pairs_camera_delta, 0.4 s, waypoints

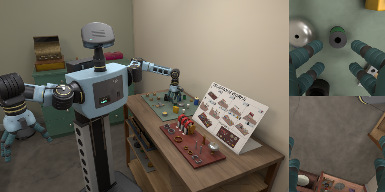R -398 170 660, 1 91 42, 67 -32 67, 112, tips 19 -66 131, 19 66 131, -19 66 131, -19 -66 131. L 234 33 1542, 1 91 41, -81 24 -53, 37, tips 19 27 131, 19 -27 131, -19 -27 131, -19 27 131. Base. Camera 735, -1 -91 -41

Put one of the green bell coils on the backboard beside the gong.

R: position x=+0 y=+0 z=+0 thumb thumb_x=+0 thumb_y=+0 thumb_z=+0 index index_x=+0 index_y=+0 index_z=+0 middle middle_x=+0 middle_y=+0 middle_z=+0 ring ring_x=+0 ring_y=+0 ring_z=+0 | L: position x=+0 y=+25 z=+10 thumb thumb_x=+0 thumb_y=+0 thumb_z=+0 index index_x=+0 index_y=+0 index_z=+0 middle middle_x=+0 middle_y=+0 middle_z=+0 ring ring_x=+0 ring_y=+0 ring_z=+0
